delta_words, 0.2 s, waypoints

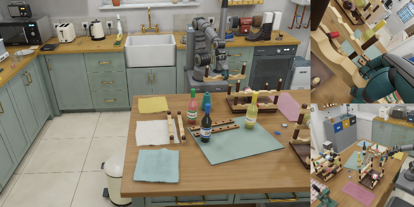R 427 717 1516, -1 100 1, 16 1 -99, 18, tips 12 24 104, 20 55 106, 5 55 105. Base. Camera 908, -2 51 86, 100 4 0

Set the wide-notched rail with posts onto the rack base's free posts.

R right 116 down 13 away 16 cw 6 close 14t502514496i499493498m500493498 B500499500
